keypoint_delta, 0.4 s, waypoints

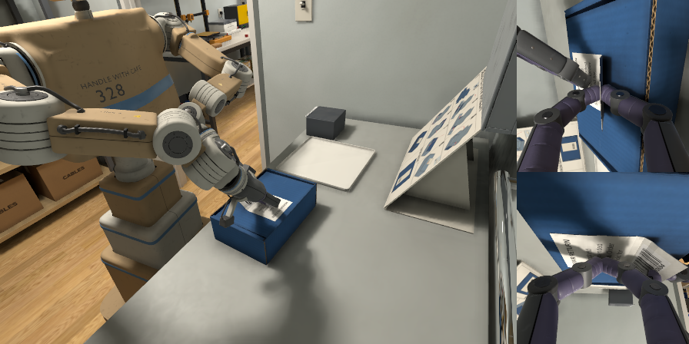R -18 437 545, 36 78 51, -82 1 57, 0, tips 0 -6 144, 0 3 145. L -64 432 582, 56 60 -57, -50 79 35, 0, tips 0 4 145, 0 -7 146. Base. Camera 525, -5 54 84, 100 8 0

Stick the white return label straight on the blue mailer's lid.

R499509501496503499496503499t500522487i500465476 L546478505413535492426538483t500505500i500496500 B500500500
